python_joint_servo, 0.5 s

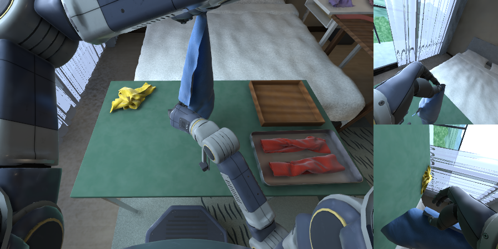R joints 14 1 -48 120 -2 -54 -68, 439 4 979, 86 -14 -50, 16 99 0, 36, tips 15 21 124, 24 72 125, 6 72 125, -10 40 66, -21 39 60. L joints 2 108 -74 85 46 -112 146, 528 -31 1277, 68 -36 -64, -47 -88 0, 0, tips 17 -38 125, 17 -51 126, 6 -45 62, -10 -43 56, -22 -42 51. Torso joints 599. Base. Head 0 57. Camera 71 0 1452, 56 0 -83, 0 -100 0
right.servo_j([0.243, 0.012, -0.840, 2.087, -0.038, -0.951, -1.183])
right.gripper.move(0.036)
right.move_thumb(0.015, 0.021, 0.124)
right.move_index(0.024, 0.072, 0.125)
right.move_middle(0.006, 0.072, 0.125)
right.move_ring(-0.010, 0.040, 0.066)
right.move_little(-0.021, 0.039, 0.060)
left.servo_j([0.030, 1.887, -1.288, 1.489, 0.801, -1.947, 2.555])
left.gripper.move(0.000)
left.move_thumb(0.017, -0.038, 0.125)
left.move_index(0.017, -0.051, 0.126)
left.move_middle(0.006, -0.045, 0.062)
left.move_ring(-0.010, -0.043, 0.056)
left.move_little(-0.022, -0.042, 0.051)
torso.move(0.599)
base.move(0.000, 0.000, 0.000)
head.move(-0.001, 0.999)

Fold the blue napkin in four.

right.servo_j([0.270, 0.116, -0.791, 1.960, 0.108, -0.894, -1.243])
right.move_little(-0.021, 0.039, 0.059)
left.servo_j([0.030, 1.888, -1.288, 1.490, 0.801, -1.948, 2.556])
left.move_thumb(0.018, -0.064, 0.114)
left.move_index(0.021, -0.027, 0.114)
left.move_middle(0.006, -0.045, 0.063)
